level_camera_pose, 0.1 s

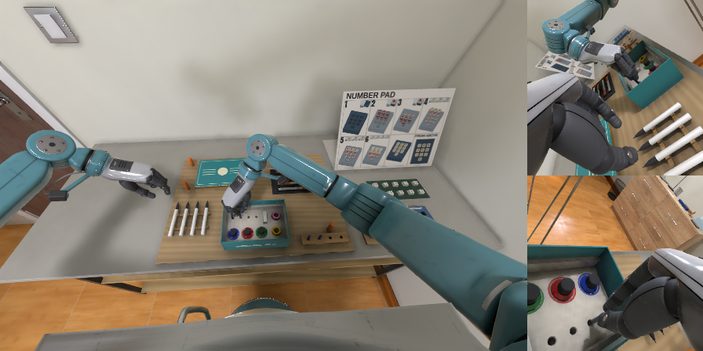R -76 513 267, -1 100 -2, -78 -2 -62, 0, tips 15 38 124, 17 55 126, 6 45 65. L -298 439 286, 20 98 3, -97 20 -13, 17, tips 15 -25 125, 15 -70 125, 6 -43 74. Base. Camera 1392, 0 78 62, 100 0 0
R481628317499600498422498438000t500500500i500500500m500500500 L426610322520598503403520487017t500500500i500500500m500500500 B500500500

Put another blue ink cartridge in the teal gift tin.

R481629317499600497422497438000t501505498i501495498 Lt500500499
